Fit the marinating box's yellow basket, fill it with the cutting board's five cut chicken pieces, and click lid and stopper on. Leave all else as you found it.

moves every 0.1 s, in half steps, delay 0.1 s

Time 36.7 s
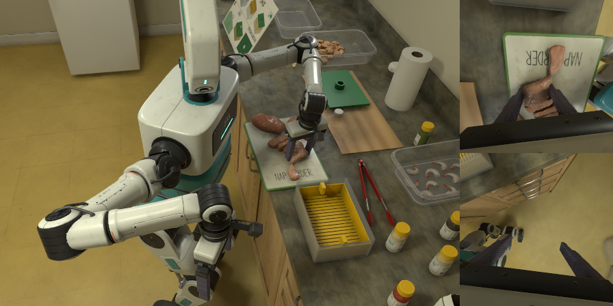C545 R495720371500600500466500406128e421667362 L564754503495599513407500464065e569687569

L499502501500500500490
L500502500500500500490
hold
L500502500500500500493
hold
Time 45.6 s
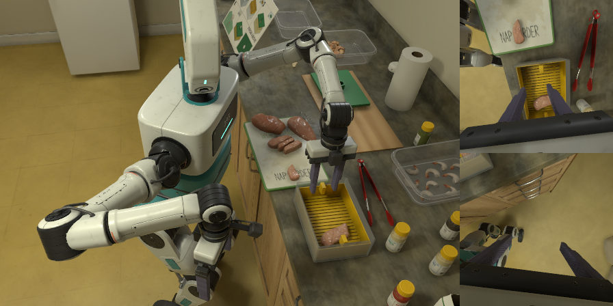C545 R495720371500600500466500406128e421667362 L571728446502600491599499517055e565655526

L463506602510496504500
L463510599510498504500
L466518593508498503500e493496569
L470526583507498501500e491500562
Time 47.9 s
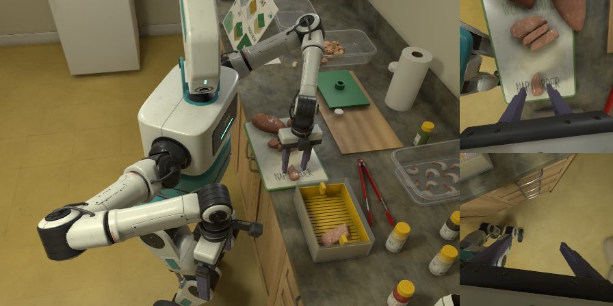C545 R495720371500600500466500406128e421667362 L557748480500600500598500521055e567659551

L499524499
hold
hold
L500502500500500500461
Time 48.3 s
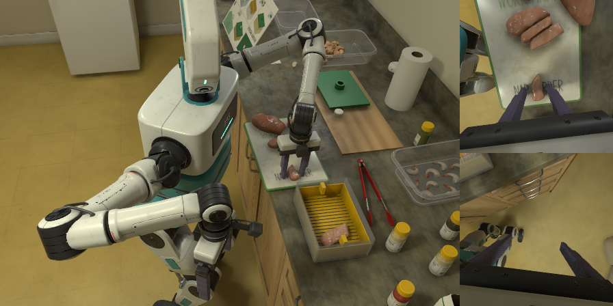C545 R495720371500600500466500406128e421666362 L557754480500600500598500521054e568661549

hold
hold
hold
hold
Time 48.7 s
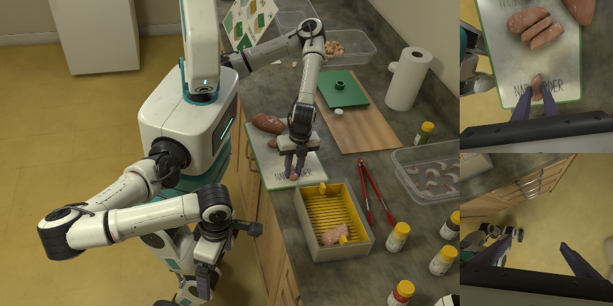C545 R495720371500600500466500406128e421667362 L557754480500600500598500521020e568661549

hold
hold
L501502501500500500495
hold
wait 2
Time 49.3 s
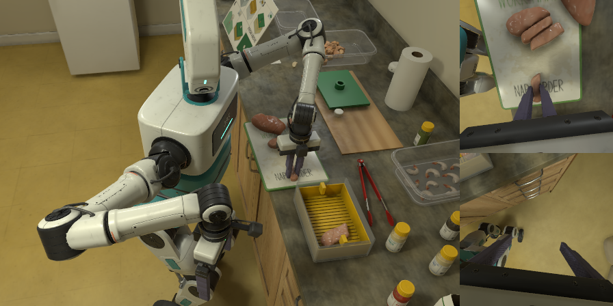C545 R495720371500600500466500406128e421667362 L557754480500600500598500521018e568661550

hold
L500486500e493486501
L500468500
L500450500
L500444500
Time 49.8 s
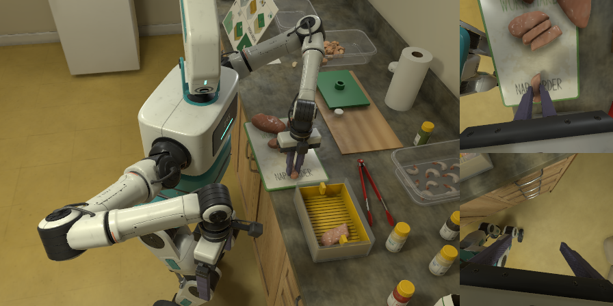C545 R495720371500600500466500406128e421667362 L557749480500600500598500521018e567659550

L501450499
L501460499
L500478500
hold
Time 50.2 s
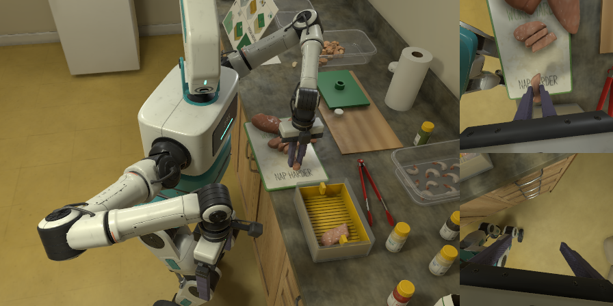C545 R495720371500600500466500406128e421667362 L557739480500600500598500521018e565655552

hold
hold
L501478499
L503456492
L511446466500502500500
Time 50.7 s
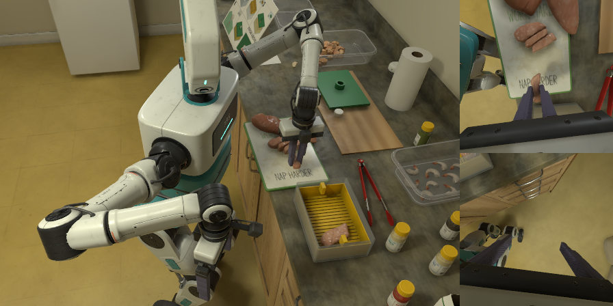C545 R495720371500600500466500406128e421667362 L557737480500600500598500521018e564655553

L520448438
L529466415500504500500e500486421
L533486405500506500500e502496408
L534502404499506499500
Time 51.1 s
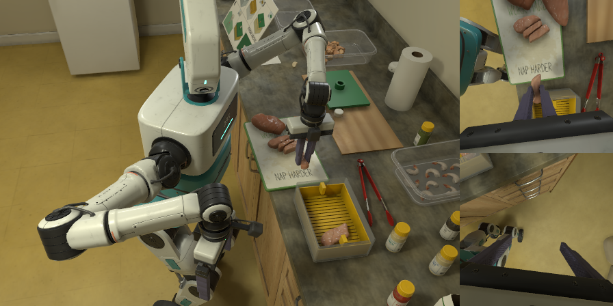C545 R495720371500600500466500406128e421666362 L561727468499600500598501519018e563651542

L533516408499506499500
L526534427
L519550448
L511564472
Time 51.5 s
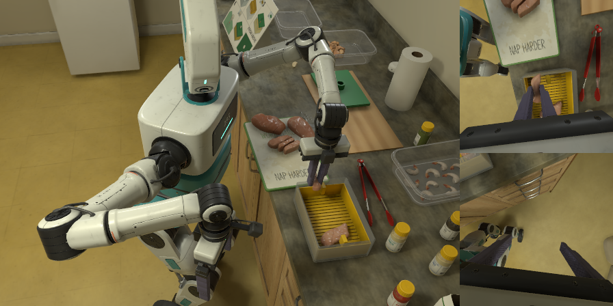C545 R495720371500600500466500406128e421666362 L567730448499600501599501515018e564655522

L504570490
L500564500
L499552501
L500542500
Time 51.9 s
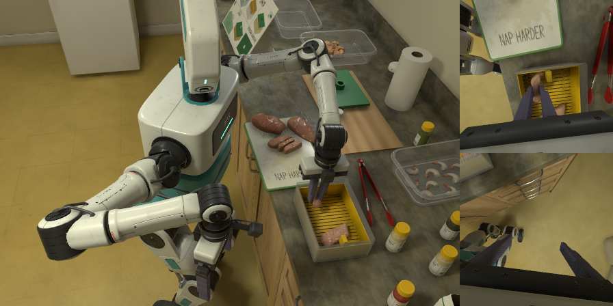C545 R495720371500600500466500406128e421666362 L569744445500600501599500515018e566662518

L500536500500500500522
L500522500
L500508500
L500502500
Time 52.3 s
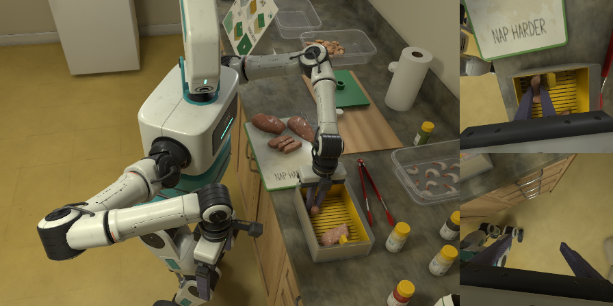C545 R495720371500600500466500406128e421666362 L569752445500600501599500515018e567666517

hold
hold
hold
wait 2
L500480500
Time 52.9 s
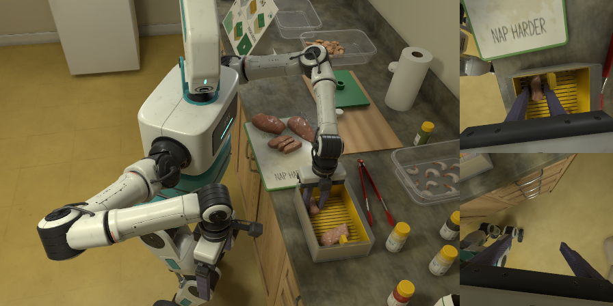C545 R495720371500600500466500406128e421666362 L569752445500600500599500515040e567666517

L500456500
L500432500e487464510
L499420504500502500540e484460513
L496422521500504500540e489462528
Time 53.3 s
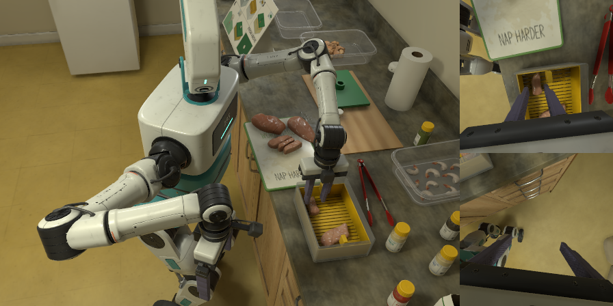C545 R495720371500600500466500406128e421666362 L569741445500600500599500515040e566662518

L493434541500510500540
L488456557500526500540
L487478566500540500536
L486492576501546501500
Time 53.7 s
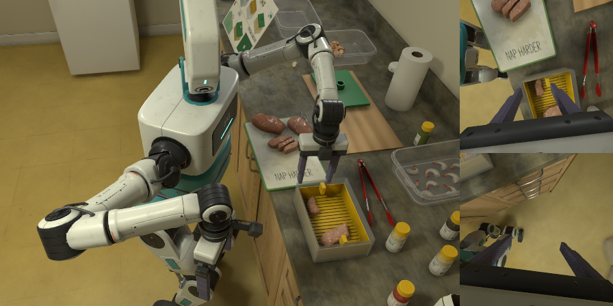C545 R495720371500600500466500406128e421667362 L567729455500600499600500501080e565655528

L483498585501548501500
L481502589501548501500
L481502592501548501500
L483502593503546500500e490512589
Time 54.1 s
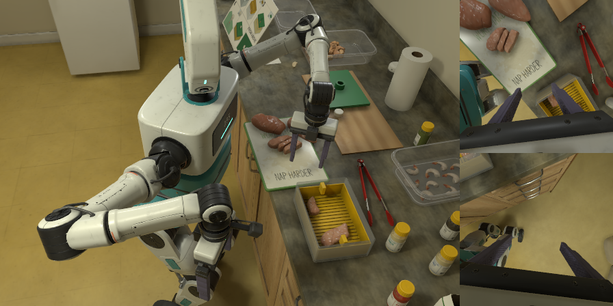C545 R495720371500600500466500406128e421667362 L563728473500600499594499465080e566656546

L483502593503546500500e484514589
L480502593501548501500e481522589
L481502592501548501500
L484506586501546501500
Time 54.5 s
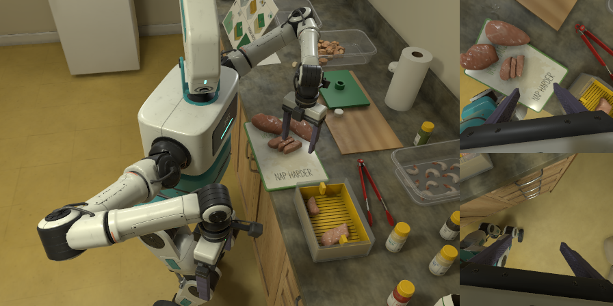C545 R495720371500600500466500406128e421667362 L559728494501600499575499434090e563660567

L484510578504546501500
L484516569504540501500
L488524559501530501500
L493532541501516501500
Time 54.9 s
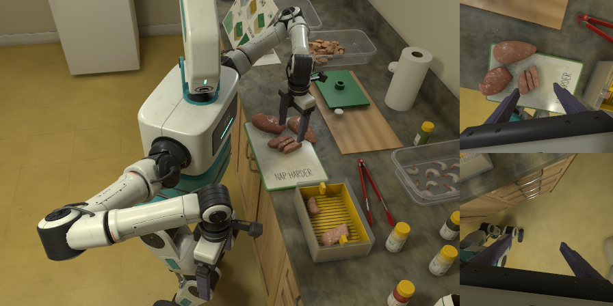C545 R495720371500600500466500406128e421666362 L555731510500600500550499413090e557668584

L496538521
L499526507
hold
hold
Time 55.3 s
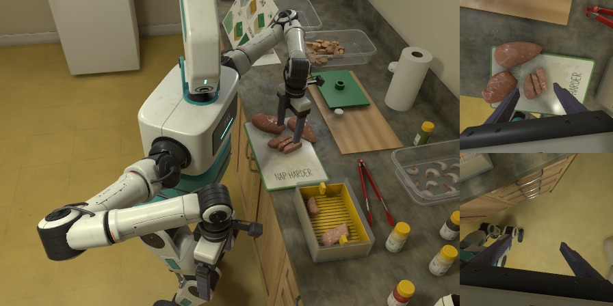C545 R495720371500600500466500406128e421666362 L555737514500600500546500411090e554674589

hold
L499518501500496500500
L494540503500494500500e499508504
L494554503500494500500
L497558503
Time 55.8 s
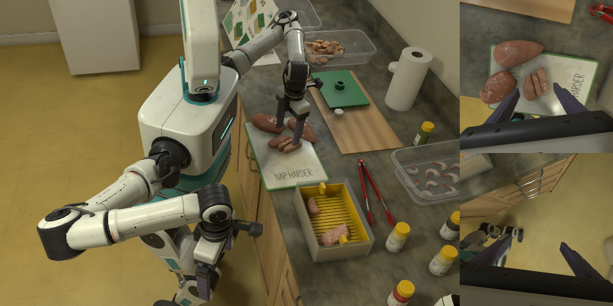C545 R495720371500600500466500406128e421667362 L554742515500600500548500412090e554675590

L499552501
L499540501
L499524499
L500510500
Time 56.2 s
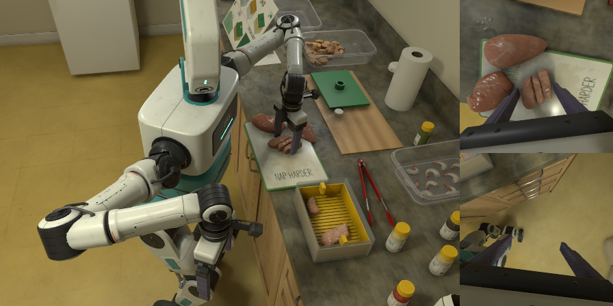C545 R495720371500600500466500406128e421667362 L554753515500600500550501413090e555679590

L500502500
hold
L500500500500500500466
hold
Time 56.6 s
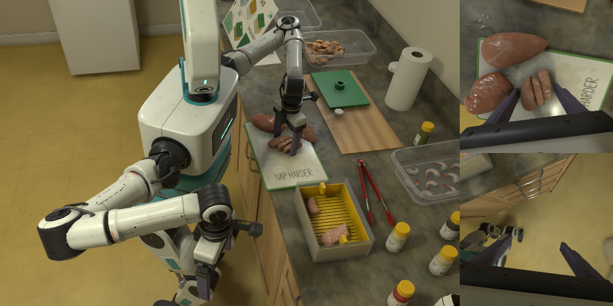C545 R495720371500600500466500406128e421667362 L554754515500600500550500413090e556679590

hold
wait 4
L500500500500500500507
hold
hold
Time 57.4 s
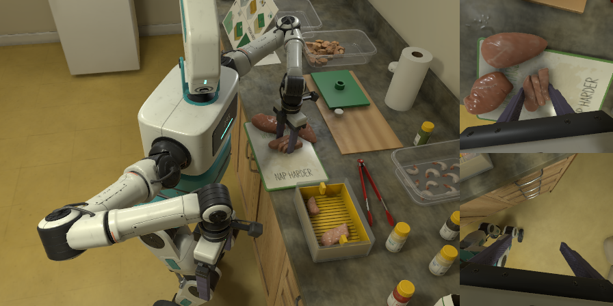C545 R495720371500600500466500406128e421667362 L554754515500600500550500413059e555679590

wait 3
L500484500
L500466500
L500452500
L500446500
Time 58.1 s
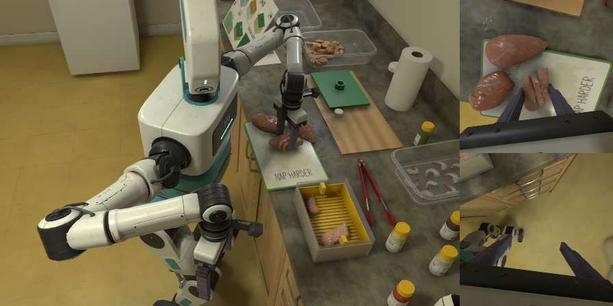C545 R495720371500600500466500406128e421667362 L554749515500600500549500413059e555678590

L500450500
L500460500e494478500
L500478500
hold
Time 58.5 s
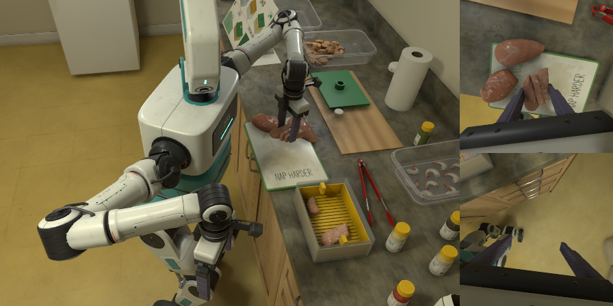C545 R495720371500600500466500406128e421667362 L554739515500600500550500413059e554674590

hold
L501476496
L504454487
L514448460500502500500
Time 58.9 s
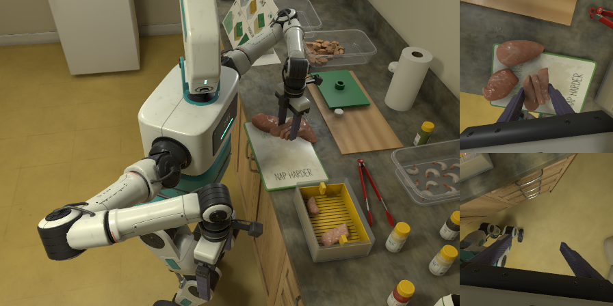C545 R495720371500600500466500406128e421667362 L554736514500600500550500413059e554673590

L524452434500506500500
L531466412500512500500
L534482401499516499500e540466404
L536492397499516499500e534474401
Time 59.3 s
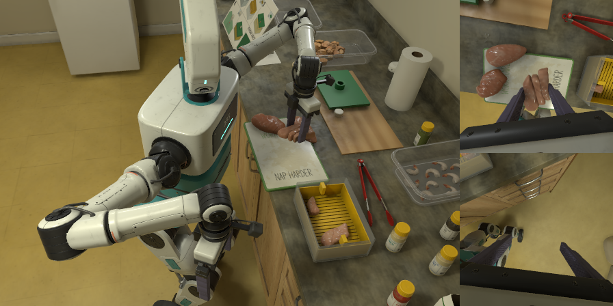C545 R495720371500600500466500406128e421667362 L559727499499600501544501410059e560665576

L536498397499514499500e530484403
L536500397499514499500e524494403
L536500397497514500500e517498404
L536500397497512500500
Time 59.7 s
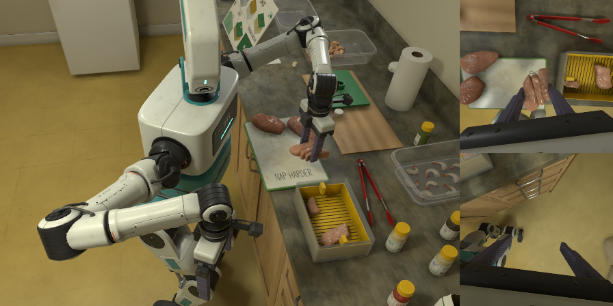C545 R495720371500600500466500406128e421666362 L567726476499600501533501406059e567661553

L537502398497512497500
L537502398497514497500
L537502398499516499500
L536504400499516499500
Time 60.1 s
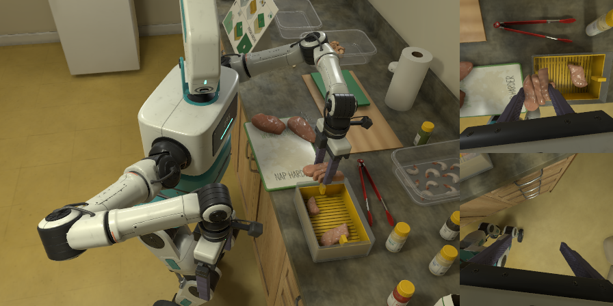C545 R495720371500600500466500406128e421667362 L575726454499600501524501403059e569662531

L534508407497514497500
L527516431497510497500
L520520455
L511514477
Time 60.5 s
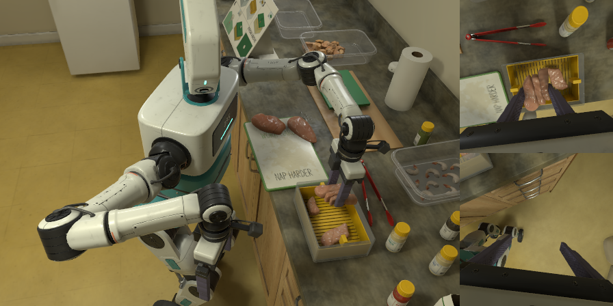C545 R495720371500600500466500406128e421667362 L580729436499600500515501401059e565667510

hold
hold
hold
hold
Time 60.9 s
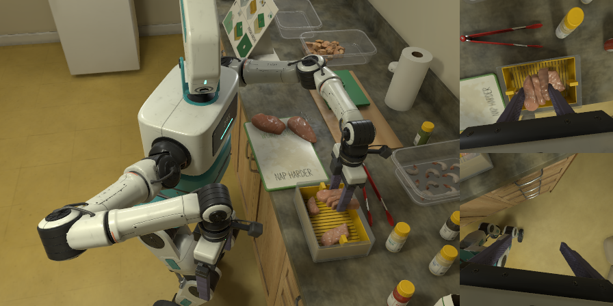C545 R495720371500600500466500406128e421667362 L581730434500600500515500401059e564668507

hold
L500520500
L500542500
L500558500
L500562500
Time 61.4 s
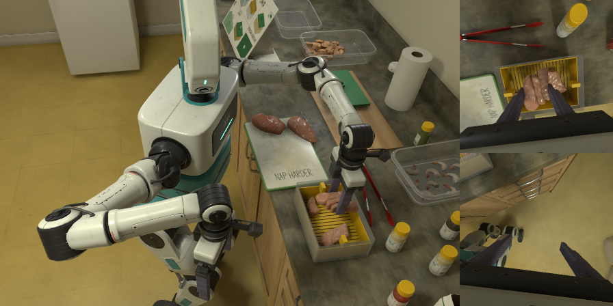C545 R495720371500600500466500406128e421667362 L581735434500600500515500401059e565671508

L500556500
L500546500e504514499
L501538501
L500532500500500500529
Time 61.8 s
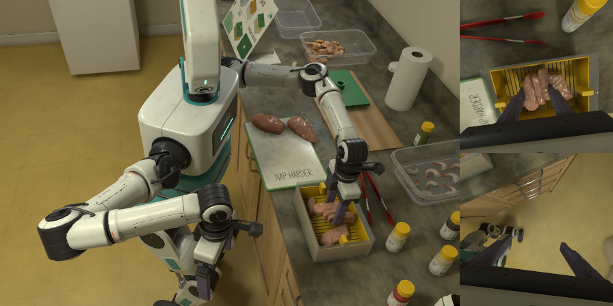C545 R495720371500600500466500406128e421667362 L582747434500600500515500401059e567676508

L500520500
hold
L500506500
hold
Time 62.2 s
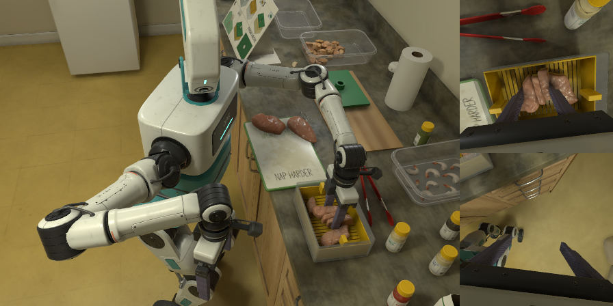C545 R495720371500600500466500406128e421667362 L582751435500600500515500401073e567678508

hold
hold
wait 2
L500482500
L500458500
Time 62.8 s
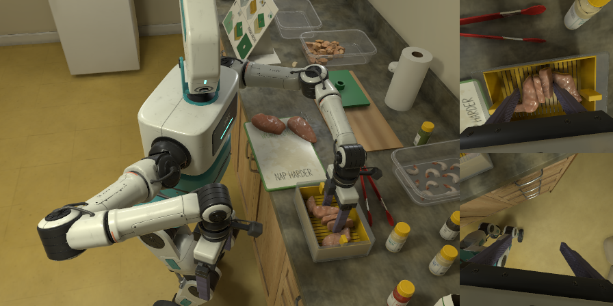C545 R495720371500600500466500406128e421667362 L582751434500600499515499401088e567678508

L500430500
L500414506501500499482
L507420533
L514436562500498500500
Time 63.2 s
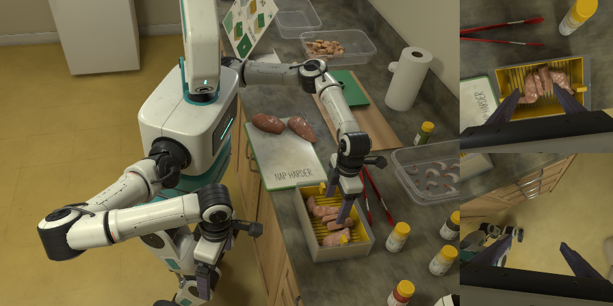C545 R495720371500600500466500406128e421667362 L582738435500600500515500401088e566671508

L519460585
L522480596501496501500
L522492599
L522496599501496501500e508494593
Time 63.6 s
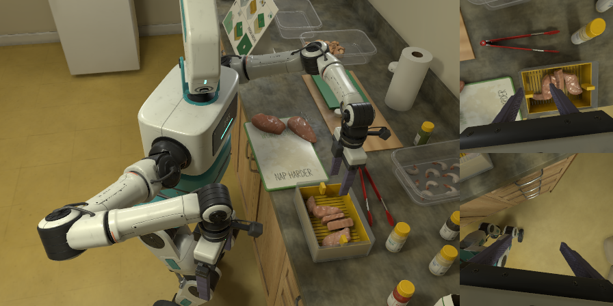C545 R495720371500600500466500406128e421667362 L586728452501600499517499401070e569666525

L522500602501496501500e502496593
L522500602501496501500e498502592
L524500601501496501500
L524500601501496501500
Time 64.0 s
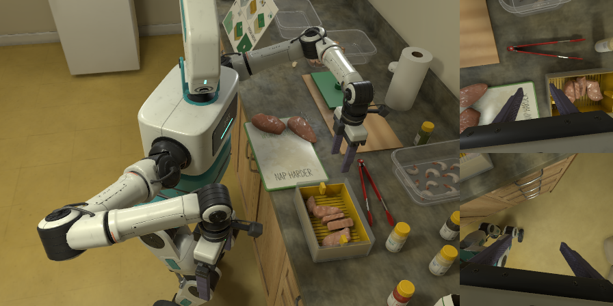C545 R495720371500600500466500406128e421667362 L590728474500600499519499402070e570665547

L522502602501496501500
L522500602
L522500599503496500500
L522500599e471510571
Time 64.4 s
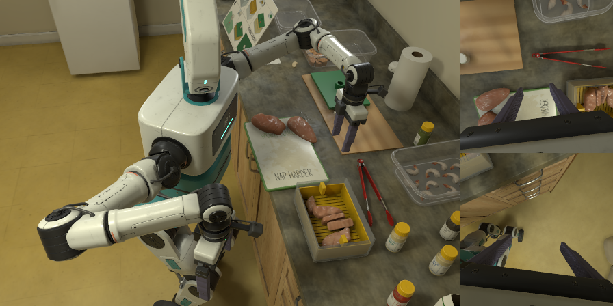C545 R495720371500600500466500406128e421667362 L595728496500600499522499402070e567669566

L524500601501496501500e469512568
L524500601500496500500e467514564
L522500602
L521500600503496500500
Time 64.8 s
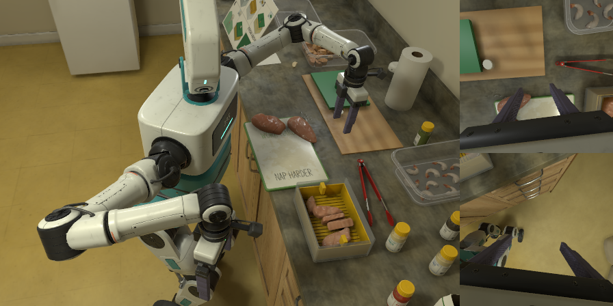C545 R495720371500600500466500406128e421667362 L601728518500600499525499403070e560672581

L522500599
L524500598500496500500
L524498601500496500500
L522500602503496500500
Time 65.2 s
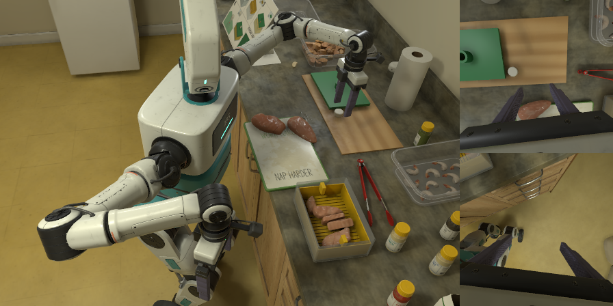C545 R495720371500600500466500406128e421667362 L605728540500600499527499404070e553677592

L524500601503496500500
L524500601501496499500
L522500602501496499500e477504520
L522500599
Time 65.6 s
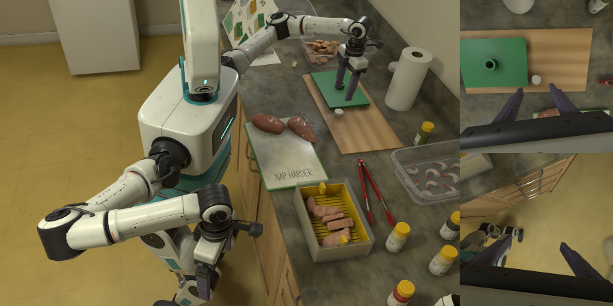C545 R495720371500600500466500406128e421667362 L610728563500600499530499405070e547680598

L524500598501496499500
L522504599
L522508596503496500500
L521512589503496500500
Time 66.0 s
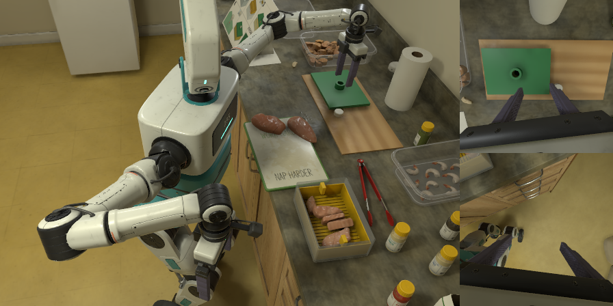C545 R495720371500600500466500406128e421667362 L615728585500600499532499405070e544681600

L517520565
L513524541
L507516518
hold
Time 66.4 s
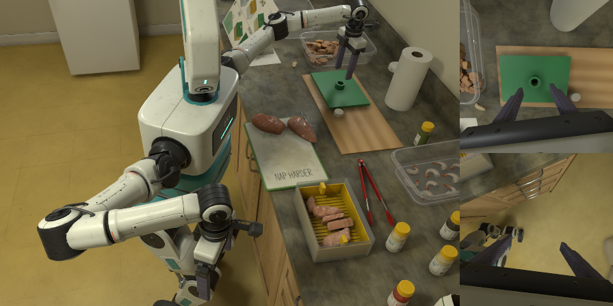C545 R495720371500600500466500406128e421667362 L618732600499600500534500406070e546682600

L500500500
hold
L500504500
L501520499
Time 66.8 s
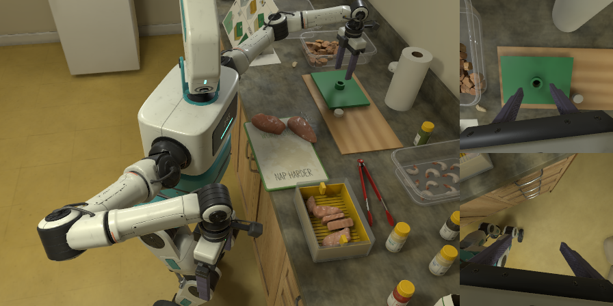C545 R495720371500600500466500406128e421667362 L619733601500600500534500406070e545682600

L501540499
L501556501
L501562501
L500554500
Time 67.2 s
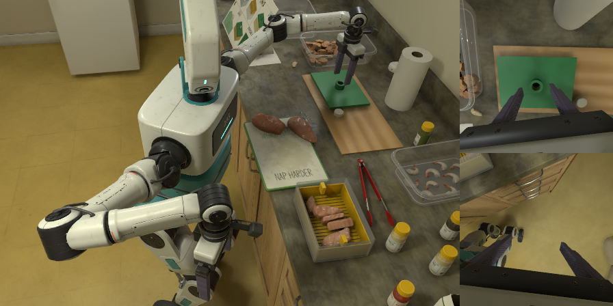C545 R495720371500600500466500406128e421667362 L619740601500600500534500406070e545684601

L500542500500500500460
L500524500499500499460
L500510500499500499460
hold
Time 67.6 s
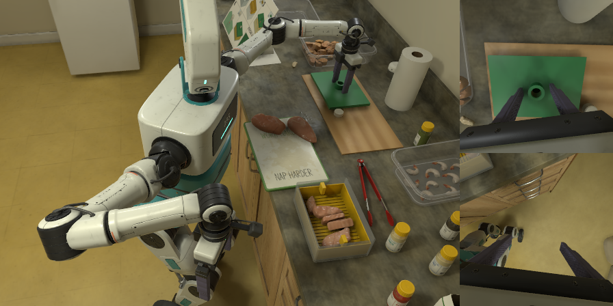C545 R495720371500600500466500406128e421667362 L619750601500600500534500406070e544687602

L500500500500500500460
L500500500500500500460
L500500500500500500490
L500500500500500500490
L500500500500500500490
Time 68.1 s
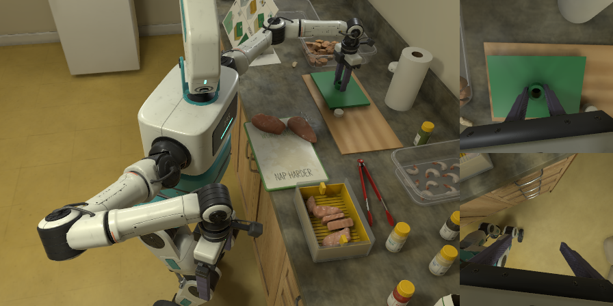C545 R495720371500600500466500406128e421667362 L619750601500600500534500406039e544687602

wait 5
L500480500
L500454500
L500428494e509472492
L499414487e511470489
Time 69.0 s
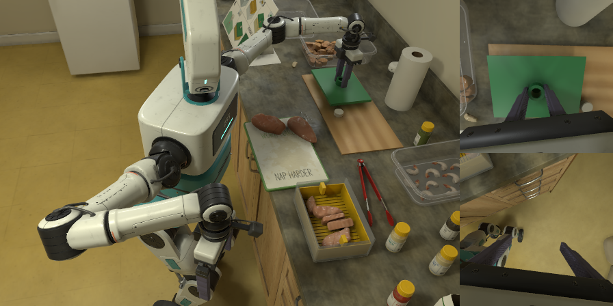C545 R495720371500600500466500406128e421667362 L619743601500600500534500406039e544686601

L492418463e509474492
L485436436e501482496
L481454415
L479472402
